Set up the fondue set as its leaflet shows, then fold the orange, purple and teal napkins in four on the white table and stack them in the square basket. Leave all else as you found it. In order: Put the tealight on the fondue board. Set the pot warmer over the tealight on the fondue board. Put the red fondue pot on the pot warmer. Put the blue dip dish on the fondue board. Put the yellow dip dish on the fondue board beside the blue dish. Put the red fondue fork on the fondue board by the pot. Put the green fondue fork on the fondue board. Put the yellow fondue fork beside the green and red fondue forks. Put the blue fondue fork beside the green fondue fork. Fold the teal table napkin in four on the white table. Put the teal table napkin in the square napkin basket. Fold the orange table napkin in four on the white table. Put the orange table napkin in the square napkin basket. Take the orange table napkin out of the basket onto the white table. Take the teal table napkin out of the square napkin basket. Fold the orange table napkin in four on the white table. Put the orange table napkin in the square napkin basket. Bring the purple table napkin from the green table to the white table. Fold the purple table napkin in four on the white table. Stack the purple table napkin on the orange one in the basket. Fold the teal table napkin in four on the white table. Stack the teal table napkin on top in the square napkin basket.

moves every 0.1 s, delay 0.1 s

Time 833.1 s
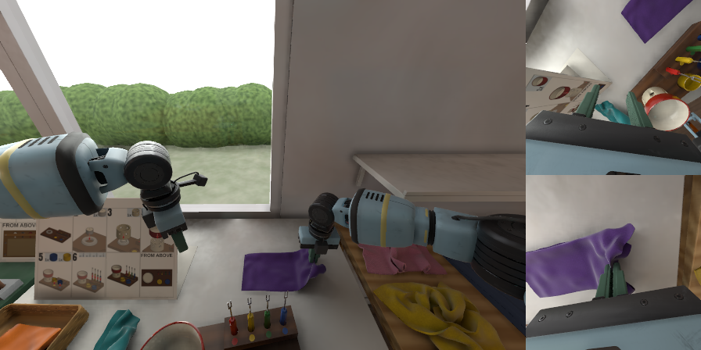C528 R542629341498600500600502499003e597553290 L450584324500600510554508416048e386527276 E500529

R493491500 L498499499
R488487500 L497499499
R486485499e492490504 L497499499
R484486499e489490505 L497499498
R483487500 L497498498
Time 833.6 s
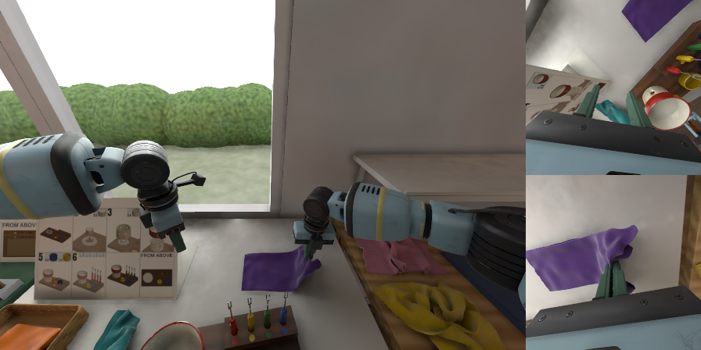C528 R536623341498600500600502499003e595551291 L449584324500600510554508416048e386527275 E500529

R481488500 L497498499
R481490500 L497499499
R480492500 L497498499
R479493500 L497498499
R479495500 L498499498
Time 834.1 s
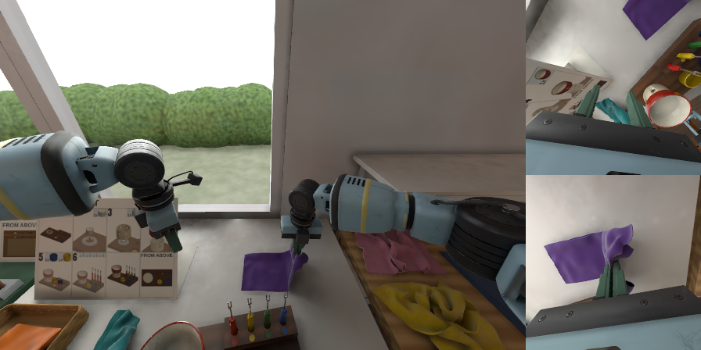C528 R526618341498600500600502499003e588548294 L447583323500600510554508416048e384527274 E500529

R479497500 L498499498
R478501500 L497499499
R478503500e480500504 L497499499
R478504500 L497499499
R479505500 L498498499
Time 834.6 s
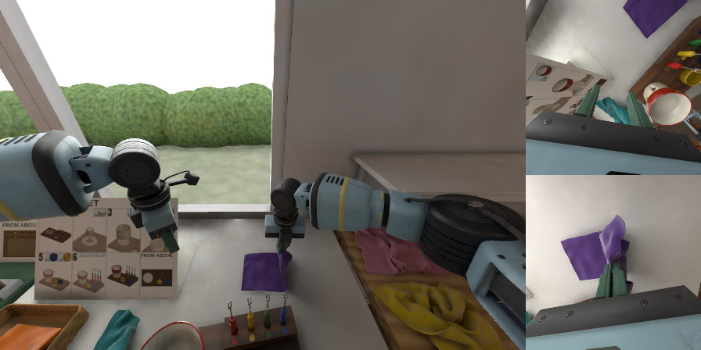C528 R514618341498600500600502499003e578548296 L446582322500600510554508416048e383527273 E500529

R479507500 L498499499
R479507500 L498499499
R480508500 L497499499
R480510500 L497499498
R482512500 L497499498
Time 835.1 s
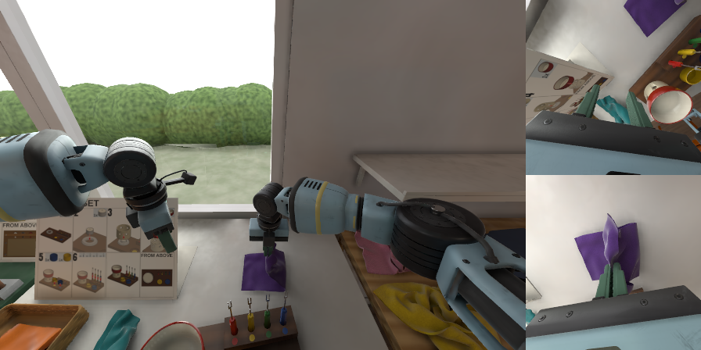C528 R503621341498600500600502499003e568551297 L444582322500600510554508416048e382527272 E500529

R482513500 L498499499
R483513501 L498499499
R483514500 L497499499
R483514500e480506498 L496498498
R483514500 L496498498
